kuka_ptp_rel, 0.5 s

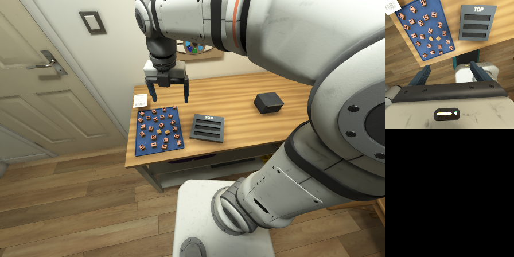R joints -39 -4 105 0 78 41, 356 243 308, 0 0 -100, -2 -100 0, 100. Torso joints 397. Camera -3 152 620, 59 2 -80, 3 -100 0

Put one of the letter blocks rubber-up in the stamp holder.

PTP_REL {A1 -8.22, A2 6.27, A3 4.23, A4 0.20, A5 -10.71, A6 24.85}
GRIP(39.5)
